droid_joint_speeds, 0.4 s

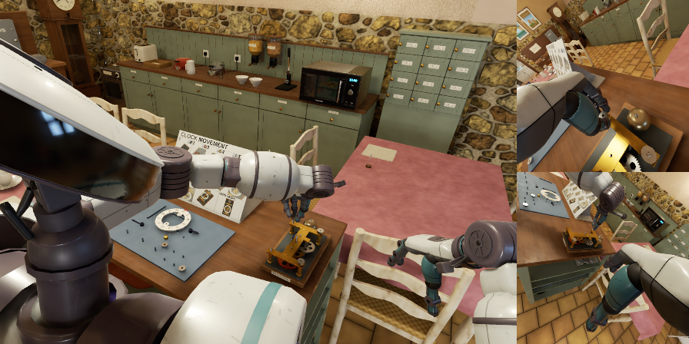R joints 10 55 26 124 75 -89 -10, 495 -456 251, 0 0 -100, 87 50 -1, 119, tips 21 -14 152, 30 130 154, 6 130 155. L joints 94 1 -97 63 49 -96 114, 822 -115 121, 2 3 -100, -66 -75 -4, 12, tips 21 -40 154, 34 -72 155, 8 -74 154. Torso joints 543. Base. Camera -108 -245 837, 83 25 -50, 30 -95 3

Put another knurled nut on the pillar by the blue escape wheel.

[0.00, 0.00, 0.00, 0.00, 0.00, 0.00, 0.00, 0.00, 0.000, 0.000, 0.000, 0.000, 0.000, 0.000, 0.000, 0.000, 0.000, -0.01, -0.01, 0.00, -0.04, 0.00, 0.01, -0.02, 1.00, 0.000, 0.000, 0.000, 0.000, 0.000, 0.000, 0.000, 0.000, 0.000, 0.000, 0.000, 0.000, 0.000]
